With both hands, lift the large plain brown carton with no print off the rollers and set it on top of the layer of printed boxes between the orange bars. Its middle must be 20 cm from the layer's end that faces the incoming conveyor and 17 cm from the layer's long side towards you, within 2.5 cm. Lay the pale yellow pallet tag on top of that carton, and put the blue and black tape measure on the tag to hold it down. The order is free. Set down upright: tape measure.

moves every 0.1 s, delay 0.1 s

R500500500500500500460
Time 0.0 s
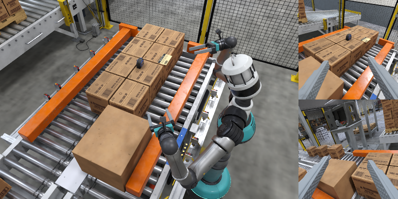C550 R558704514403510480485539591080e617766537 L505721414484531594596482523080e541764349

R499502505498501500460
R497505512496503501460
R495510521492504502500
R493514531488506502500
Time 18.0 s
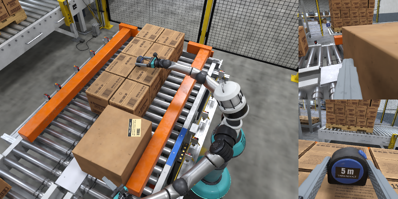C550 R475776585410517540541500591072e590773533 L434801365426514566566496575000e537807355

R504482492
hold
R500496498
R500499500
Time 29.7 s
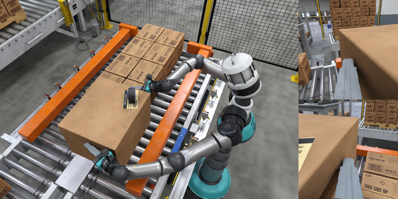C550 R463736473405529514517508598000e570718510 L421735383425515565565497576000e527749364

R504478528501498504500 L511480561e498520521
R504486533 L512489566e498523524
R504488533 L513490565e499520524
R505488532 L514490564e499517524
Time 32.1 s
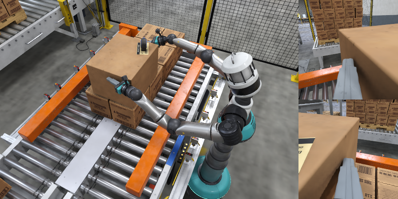C550 R478742583406529517520507598000e590731533 L434742493427514567567498574000e530760419

R494497481498495502500 L510497512503502499500
R493499481 L510498512
L509499512502503499500
R493499481 L509499512501503499500
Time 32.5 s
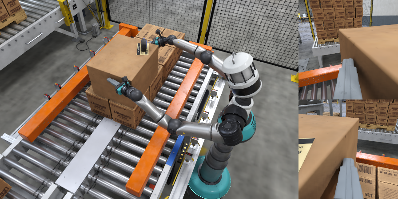C550 R478742583405528517520508598000e589732532 L434742493427513567567497574000e530759419

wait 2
R495499485499495500500 L507499508501502499500
R498499490499496500500 L505499503501501499500
R501499495499498500500 L503499498501500499500
R505499499 L503499492501499499500
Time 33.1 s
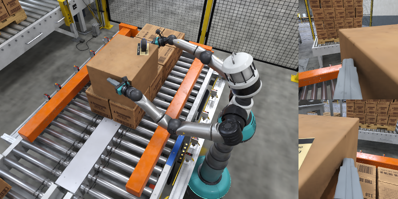C550 R478742583405528516519509598000e589731532 L434742493427513567567497574000e530760419

R512498502500499500500 L505498485
R520496504500500500540 L508498479500499500540
R531496504500500500540 L516496474500500500540
R540494501500499500540 L524495469500500500540
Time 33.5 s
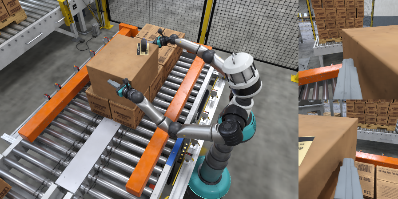C550 R484741584405528516519509598004e600732539 L437741487426513566566496575004e531766414

R546493497500499500540 L531494466500500500540
R548493494500500500540 L534494466500500500540e511526479
R549494493500500500540 L535494466500500500540e511523479
R548493493500499500540 L535494466500500500540e511519478
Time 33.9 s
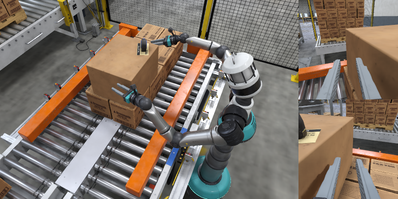C550 R504738582405528517520509598040e625730546 L450738472426513566566496575040e536778404

R546493493500499500535 L534494468500501500535
R544494493 L532495469
R534495495 L525496476
R523496497 L518497484
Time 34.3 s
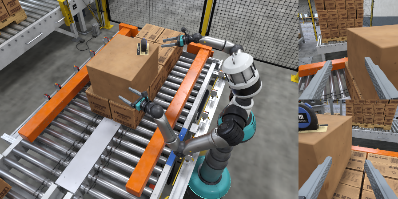C550 R524736579405527516519509598076e644730545 L464736458426513566566496575076e540783395

R511498498 L509499492
R504500499
hold
hold
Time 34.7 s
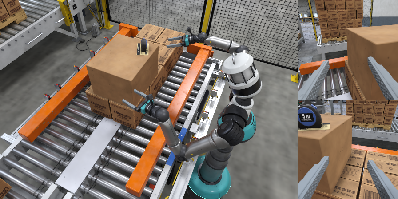C550 R528735578405527516519509598079e647730544 L467735455426513566566496575080e540784393

hold
hold
hold
hold
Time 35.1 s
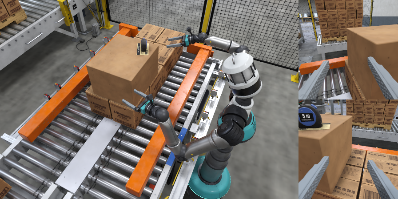C550 R528735578405527516519509598079e647730544 L467735455426513566566496575080e540784393

hold
hold
hold
hold
